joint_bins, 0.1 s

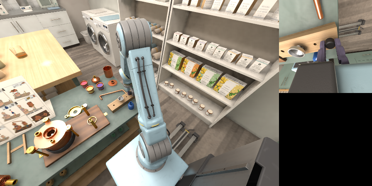R joints 19 29 -2 124 -7 32 -30, 449 -145 47, 1 -1 -100, 0 -100 1, 22. Torso joints 418. Base. Camera 0 134 643, 51 -43 -75, -65 -76 0

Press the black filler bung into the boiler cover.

128 128 128 128 128 128 128 0 128 128 128 128
